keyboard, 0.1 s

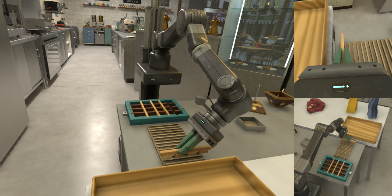R 131 356 440, -67 72 -17, -24 0 97, 9. Base. Camera 396, 2 39 92, 100 -6 0

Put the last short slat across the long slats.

> r5 w6 q2 x9
